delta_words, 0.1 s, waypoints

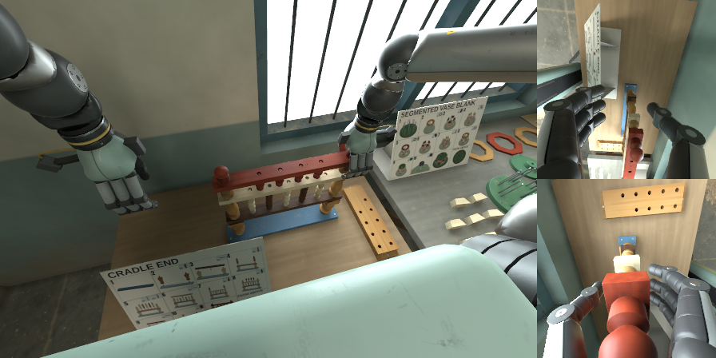R 238 487 401, 0 100 1, 24 1 -97, 61, tips 0 -40 145, 23 39 146, 0 39 147, -23 38 146. L -266 369 233, 0 100 0, -25 0 97, 60, tips 0 39 145, 23 -39 147, 0 -38 147, -23 -38 146. Base. Head -14 55. Camera 1548, 0 82 57, 100 0 0

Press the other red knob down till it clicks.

R right 2 down 14 near 3 tipnear 1 tipright 1 open 1t500500500i500500500m500500500r500500500 L away 1 tipaway 0 open 1t500500500i500500500m500500500r500500500 B500500500 E503501
